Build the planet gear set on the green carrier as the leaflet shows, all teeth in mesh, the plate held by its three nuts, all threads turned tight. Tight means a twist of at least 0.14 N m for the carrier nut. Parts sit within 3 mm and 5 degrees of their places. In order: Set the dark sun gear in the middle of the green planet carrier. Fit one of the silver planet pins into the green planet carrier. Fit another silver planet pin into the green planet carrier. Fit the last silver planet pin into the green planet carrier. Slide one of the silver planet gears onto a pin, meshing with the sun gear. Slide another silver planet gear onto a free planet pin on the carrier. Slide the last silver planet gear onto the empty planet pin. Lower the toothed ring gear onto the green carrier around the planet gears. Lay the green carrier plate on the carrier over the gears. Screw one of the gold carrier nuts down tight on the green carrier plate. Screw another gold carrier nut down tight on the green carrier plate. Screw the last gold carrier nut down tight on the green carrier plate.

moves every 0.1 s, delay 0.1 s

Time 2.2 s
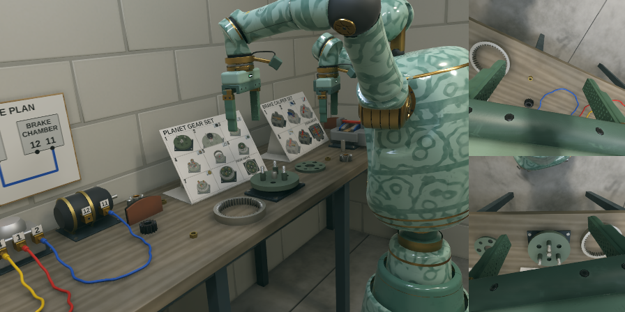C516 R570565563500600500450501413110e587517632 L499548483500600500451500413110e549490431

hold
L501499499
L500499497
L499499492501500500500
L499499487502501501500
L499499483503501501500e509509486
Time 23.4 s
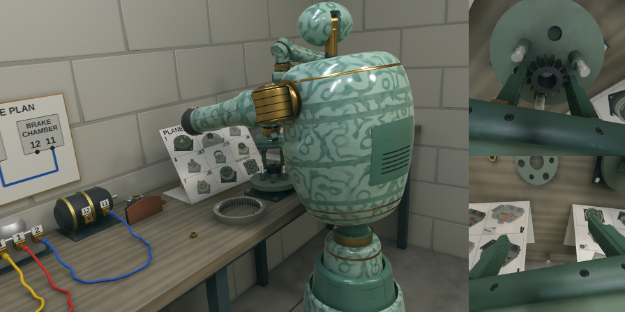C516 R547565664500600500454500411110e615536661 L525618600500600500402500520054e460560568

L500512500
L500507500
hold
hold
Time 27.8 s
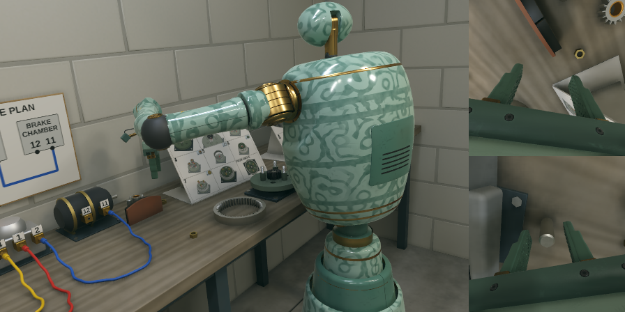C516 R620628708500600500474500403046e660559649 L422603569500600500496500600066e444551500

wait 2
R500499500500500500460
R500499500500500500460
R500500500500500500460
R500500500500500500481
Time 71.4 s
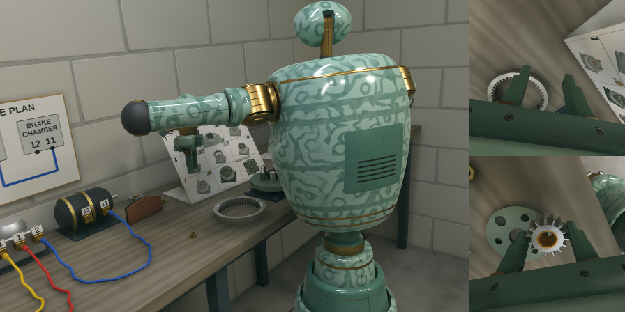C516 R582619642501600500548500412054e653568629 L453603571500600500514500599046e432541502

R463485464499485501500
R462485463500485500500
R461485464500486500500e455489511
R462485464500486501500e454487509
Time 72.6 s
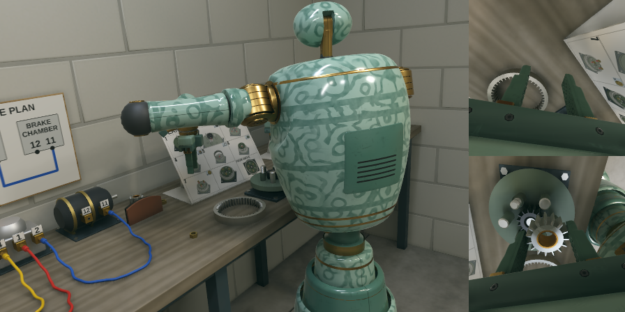C516 R535602598501600500591499459054e593558633 L453603571500600500514500599046e432541502

R480508480500487501500
R491512491500492500500
R497508498
hold
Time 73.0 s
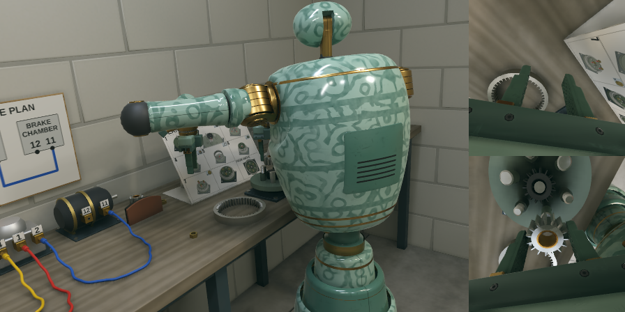C516 R523605587501600500598499479054e582558628 L453603571500600500514500599046e432541502

hold
R502507502500500501500
R503515504
R502515503
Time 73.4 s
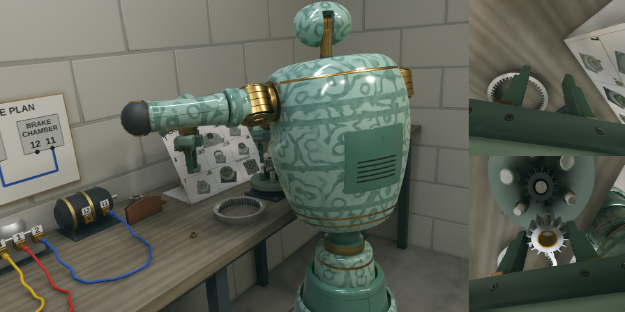C516 R523607587500600500598500480054e582559627 L453603571500600500514500599046e432541501

R501510501
R501507499
R501506499
R500507500
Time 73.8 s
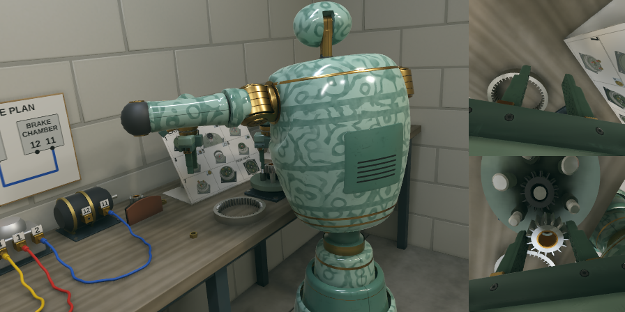C516 R524612588500600500598500480054e584562627 L453603571500600500514500599046e432541501

R500508500
R501508499e501501500
R501507499e501499501
R500509500e501502500
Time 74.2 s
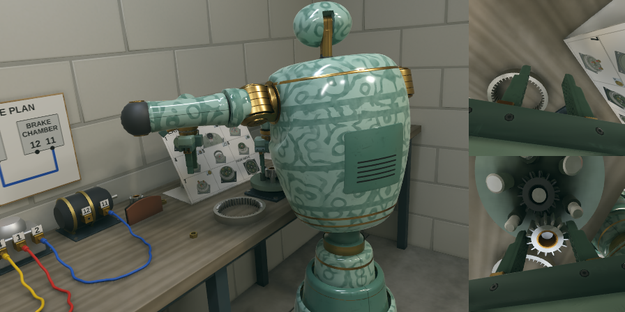C516 R524616588500600500598500480054e584564627 L453603571500600500514500599046e432541501

R500511500
R501512500
R501511500
R501506499
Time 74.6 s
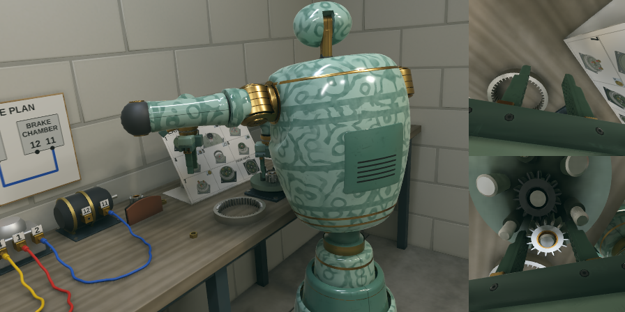C516 R524621588500600500598500480054e585566627 L453603571500600500514500599046e432541501

R500501499
hold
hold
R500501500500500500518 L486502501500498501526
R500500500 L471505502499495502500
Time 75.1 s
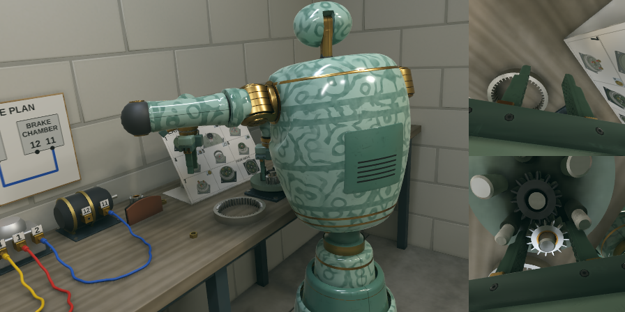C516 R524623588500600500598500480054e585567626 L452603571500600500514500599050e432541501

R500493500 L457508503499493503500
R500483499 L449509504499493504500
R501472500 L446509507500492505500
R504466502500501500500 L446509511500491505500
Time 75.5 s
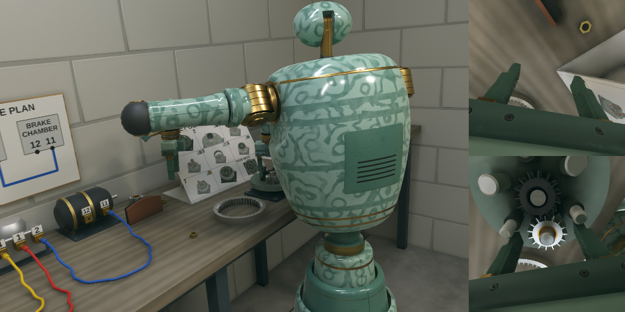C516 R524618588500600500598500480072e584565627 L433607573495600498504502600072e432542501

R519473511500505500500 L448510516500491505500
R535484522500509500500 L449510521500491505500
R544492527499512500500 L453509527500492505500
R546495528499513500500 L455510531500492506500
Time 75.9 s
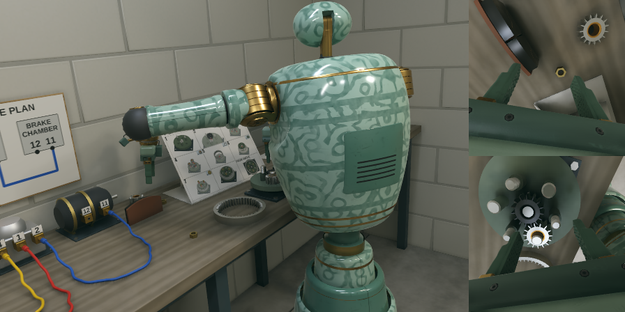C516 R534608594499600500596501471072e592559632 L411611580490599497490502600072e430547510

R546497528500513499500 L457514532500491506500
R546497529500513499500 L461518530501491506500e501516543
R546496529500513499500 L473521521501492506500
R548496528500513499500 L486520512501494505500
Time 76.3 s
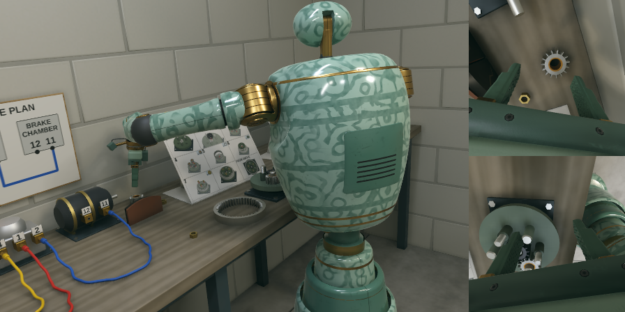C516 R553606606499600500588501453072e615558638 L394618593484599495478501597072e430555527

R547496527500513499500 L495513504
R546497528500512499500
R546497528500512499500
R545496527500512499500
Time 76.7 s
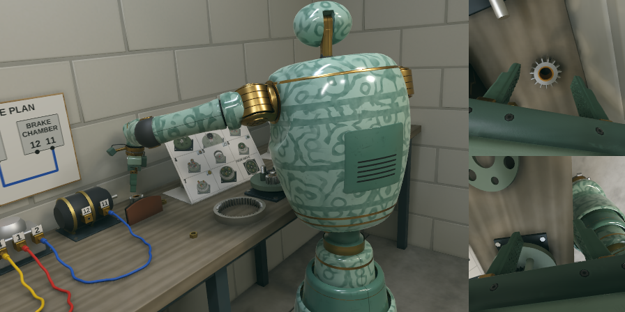C516 R573605617499600500578501438072e640556636 L391623595481598495474500597072e431558532

R536497521500510499500
R525498515500507500500
R513499508 L500500500
R505499502500501499500
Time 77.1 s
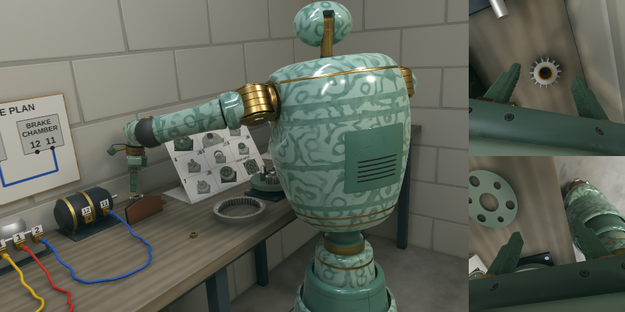C516 R587603625499600500569501428072e658554630 L391623595481598495474500597072e431558532

hold
hold
hold
hold
L502509501500502500500
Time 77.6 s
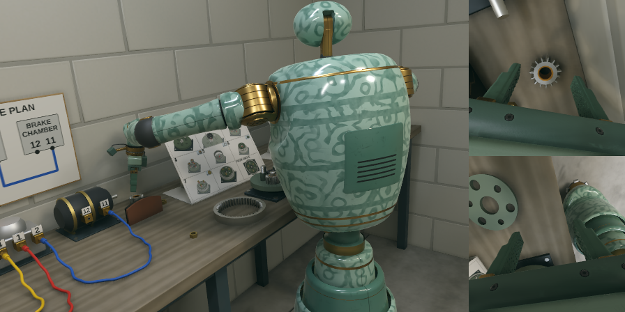C516 R587603625500600500569500428072e659553629 L392623595481598495474500597072e431558532

L503519501500504500500
L502522501500504500500
L501520500
L501517500
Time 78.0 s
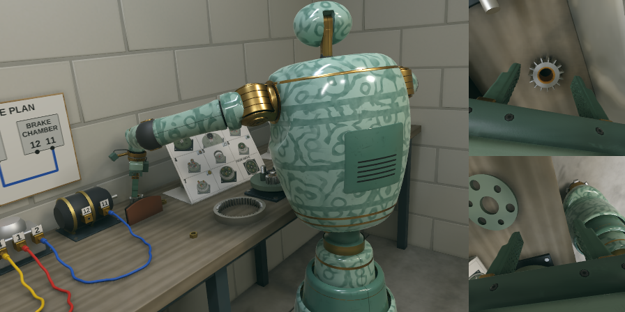C516 R587603625500600500569500428072e659553629 L392630596481598496478500598072e431560533

L501513500
R500500500 L501508499
hold
L500499500
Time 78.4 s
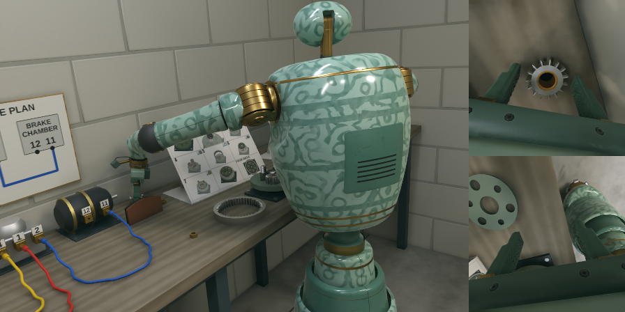C516 R587603625500600500569500428072e659553629 L393636596481598496479500598072e432563534

hold
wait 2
L500499500500500500460
L500499500500500500460
L500500499500500500460
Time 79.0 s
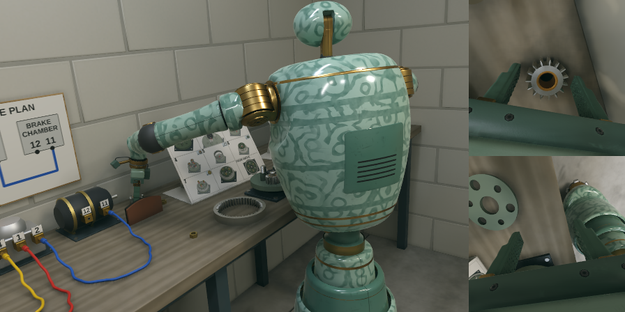C516 R587603625500600500569500428072e659554629 L392636596481598496479500598071e432563534

L500500499500500500490
L500495499500500500490
L500487500500500500490
L500475500500502500500
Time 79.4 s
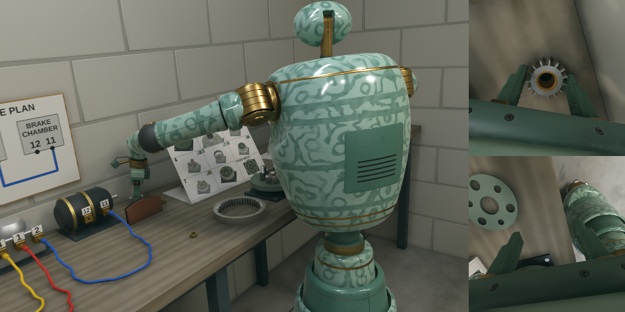C516 R587603625500600500569500428072e659554629 L392635596481598496479500598054e432562534

L501463500500504500500
L501453499500505500500
L501447499500506499500
L501444499500508499500
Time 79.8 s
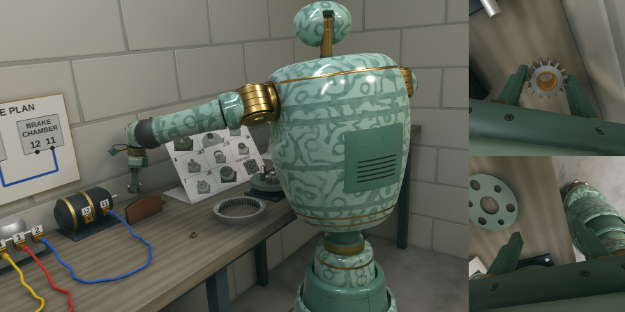C516 R587603625500600500569500428072e659553629 L393621596480598497483500599054e430557531

L503444499500508500500
L512450493500508500500
L525461484499509499500
L537474477499509499500
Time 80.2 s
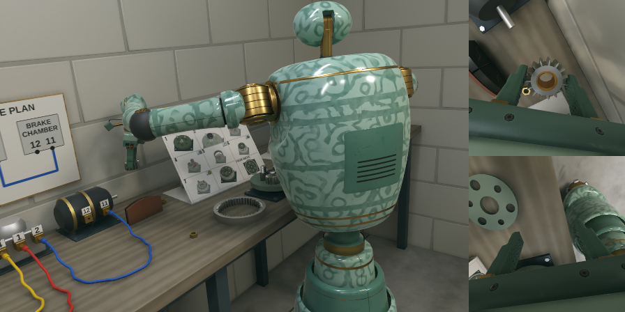C516 R587603625500600500569500428072e659553629 L395599595481598499495500600054e429550527

L545486473500509499500
L549493474500508499500
L551495477500508499500
L554495484499508499500
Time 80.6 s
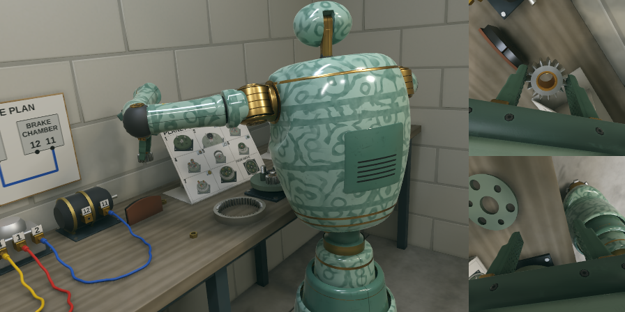C516 R587603625500600500569500428072e659554629 L412591584481598502508500600054e429545512

L556494491499508498500
L555494499499508498500
L556494506500508499500
L555495511500508499500
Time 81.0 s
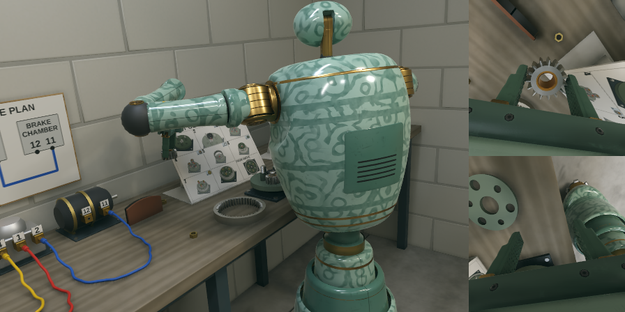C516 R587603625500600500569500428072e659553629 L435589580482598503520500598054e430543507

L554494513500508499500e495507536
L554494513500508499500e497504543
L554494513500508500500
L555494513500508500500
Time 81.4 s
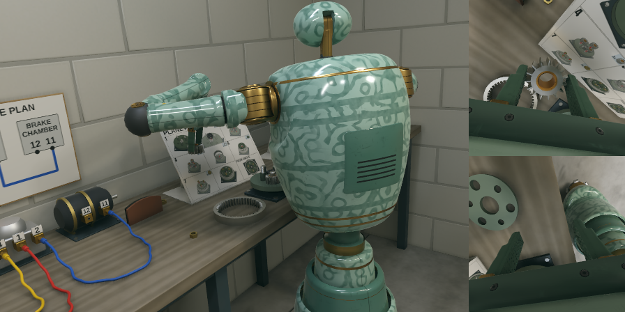C516 R587603625500600500569500428072e659554629 L458587585483598506532500595054e429546522

L554494513500508499500
L554494513500508499500
L554494513500508500500
L554495513500508500500
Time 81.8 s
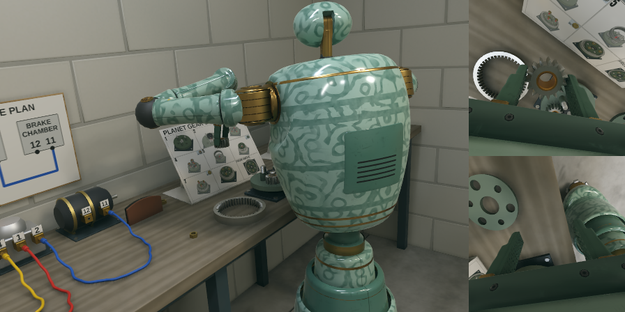C516 R587603625500600500569500428072e659554629 L481585590484598508543500590054e432544546

L555496513500508500500
L552503512501508499500
L548515511501510499500e532514545
L537530509500510500500e527532533
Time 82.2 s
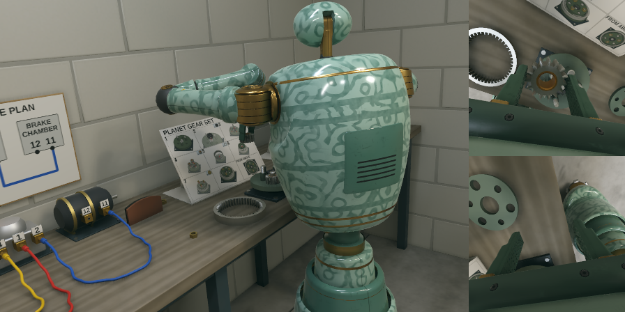C516 R587603625500600500569500428072e659554629 L504584596484598510553500585054e444540570

L523543506500509500500
L511544502501508500500
L504535500501506499500
L501521499500503499500
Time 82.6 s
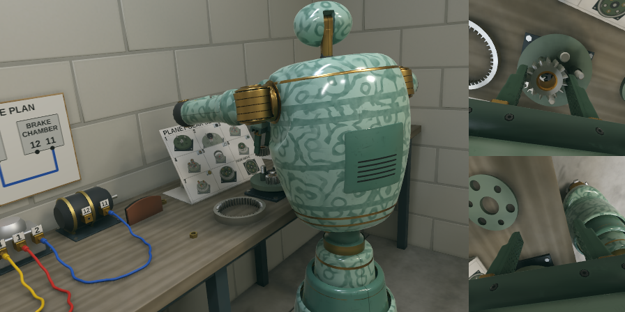C516 R587604625500600500569500428072e659554629 L515600598484598513564501577054e453556578

L500509499500501500500
hold
hold
L501500514500499500500
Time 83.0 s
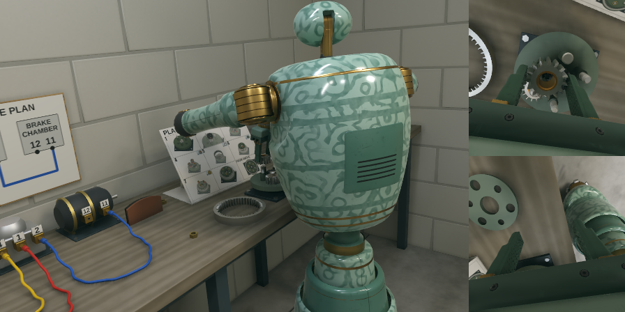C516 R587603625500600500569500428072e659553629 L515606598485598513567500575054e453562577

L501502527500498500500e508510505
L501509527500498500500
L500514519
L500513509501499500500
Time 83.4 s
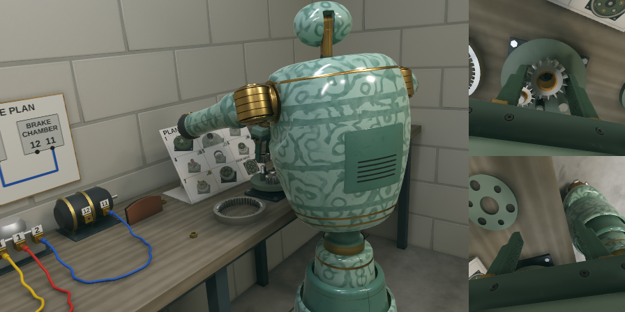C516 R587604625500600500569500428072e659554629 L515608607485598512565501576054e456566578

L500510502
L501508499
L500508499
L500508499
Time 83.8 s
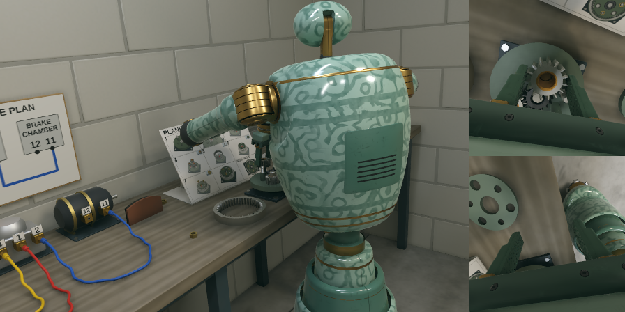C516 R587603625500600500569500428072e659554629 L515614609485598513564500577054e457571577

L500509500
L500510500
L500512499
L500513499
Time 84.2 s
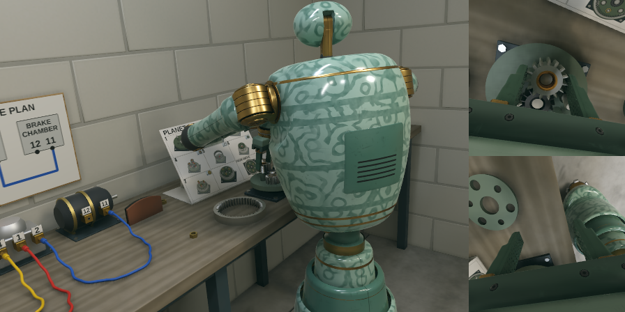C516 R587603625500600500569500428072e659554629 L515618609485598513564500577054e457575575

L500512499
L501507500
Le502506498
L500500500
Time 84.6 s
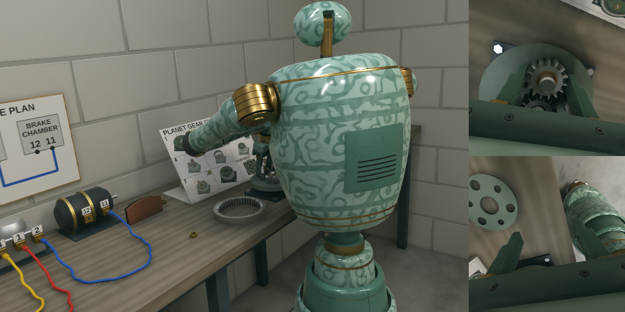C516 R587603625500600500569500428072e659554629 L515623609484598513564500577054e458579573

hold
R501499500 L500501500500500500518
R507499502500496500500
R514500505500490500500 L500500500
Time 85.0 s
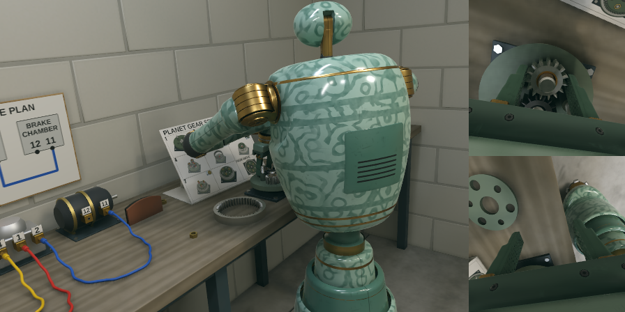C516 R587603625500600500569500428072e659554629 L515623609484598513564501577055e459580573

R522500507500486500500 L501492499
R527499508501483500500 L500483499
R529499509501482500500 L500473499
R528499510500482500500 L500467499
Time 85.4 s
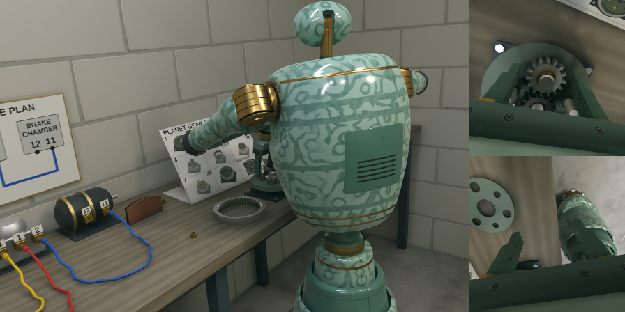C516 R596603628500600500582500443072e668551624 L515620609484598513564500577072e458577574

R529500510500481500500 L500468499
R529500509500481500500 L500474499
R529499509500482499500 L500485500
R528499509500482499500
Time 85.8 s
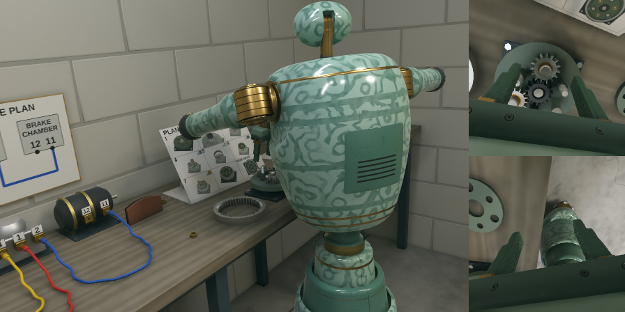C516 R607604632499600500593501465072e679548615 L515608609484598513564500577072e456564579

R528499509500482500500
R529499510500482500500
R529499510500481500500
R528500509500481500500
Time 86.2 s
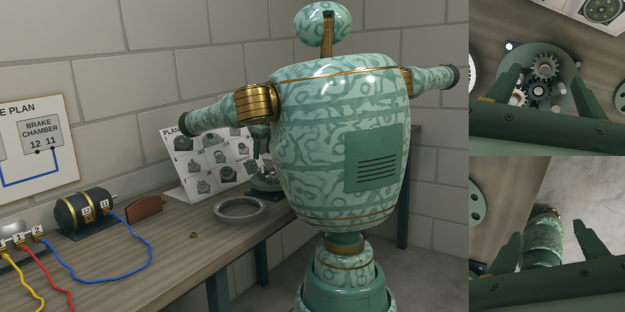C516 R620603636499600500600501494072e686546606 L515606609485598513564500577072e456563579

R528500509500481499500
R528499509500482499500
R528499509500482500500
R528499509500482500500
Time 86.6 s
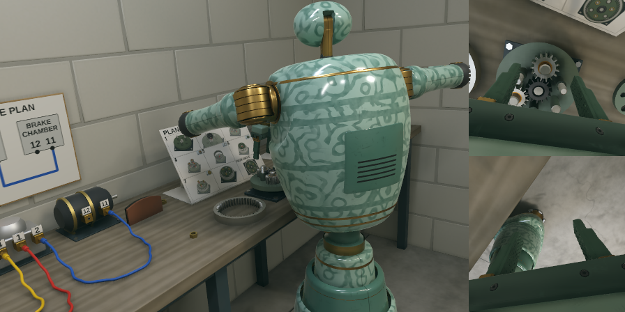C516 R633603640499600499597501522072e691544598 L515606609485598513564500577072e456563579

R529500509501481500500
R529500509501481500500
R528499509500481499500
R528499509500482499500
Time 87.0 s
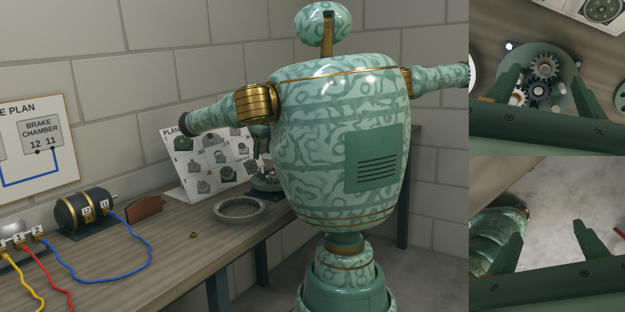C516 R645603644499600500588501548072e694543591 L515606609485598513564500577072e456563579

R528499509500482500500
R528499509500482500500
R528500509500481499500
R528500509500481499500
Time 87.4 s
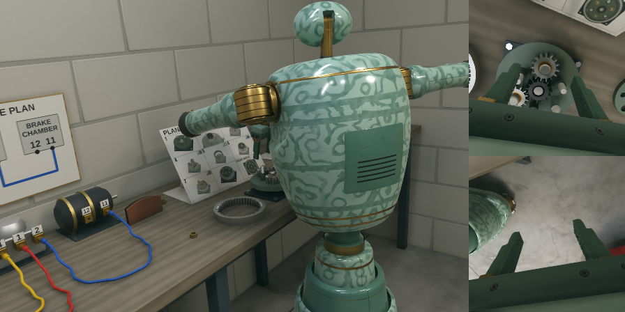C516 R657603648499600500571501570072e696542587 L515606609484598513564500577072e456563579

R528499509500482500500
R528499509500482500500
R528499509500482500500
R526499508500483500500
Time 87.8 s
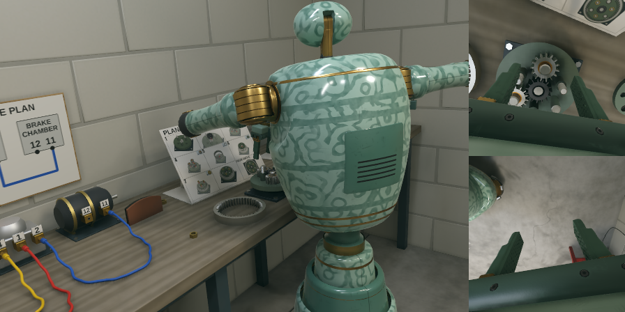C516 R670603652499600499549501587072e696542585 L515606609484598513564500577072e456563579

R521500506500486499500
R515500504500490499500
R508499502500494500500
hold
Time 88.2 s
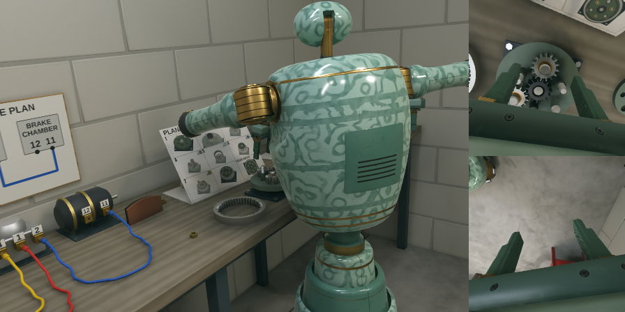C516 R679603655500600499530501596072e696541585 L515606609484598513564500577072e456563579

hold
hold
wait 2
R499500500
hold
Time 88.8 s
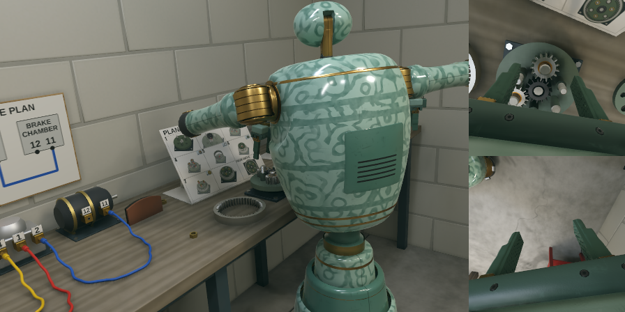C516 R679603655499600499528501596072e696541585 L515606609484598513564500577072e456563579

hold
hold
B500499501
B500496503
B500492507
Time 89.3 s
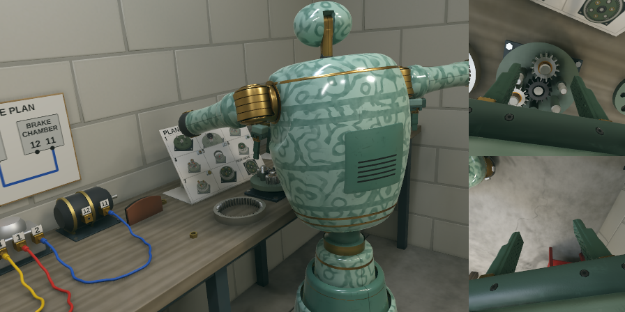C516 R679603655499600499527501596072e696541586 L515606609484598513564500577072e456563579

B500488510
B500484514
B501480518
B501476521
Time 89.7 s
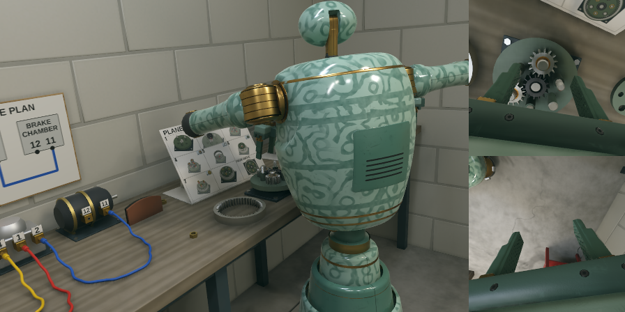C516 R680603661499600499524501597072e699541591 L518606609484598512561500579072e459563578

B501473524
B501469527
B501466530
B501463533
